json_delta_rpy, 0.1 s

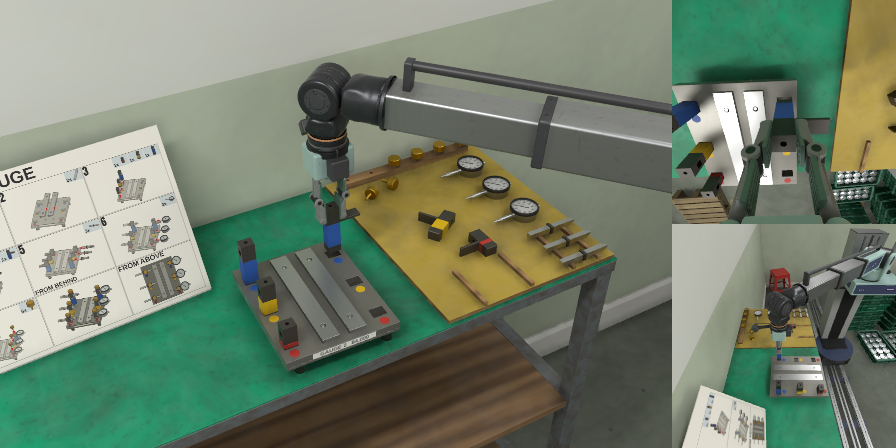R 638 -641 135, 0 0 -100, -100 2 0, 24. Base. Camera 1103 341 926, -35 -72 -60, -89 45 -3

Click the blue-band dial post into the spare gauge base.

{"arm": {"position": {"x": -0.4, "y": 0.0, "z": -3.7}, "rotation": {"roll": 0.0, "pitch": -0.3, "yaw": 0.0}, "grip": 0.01}}
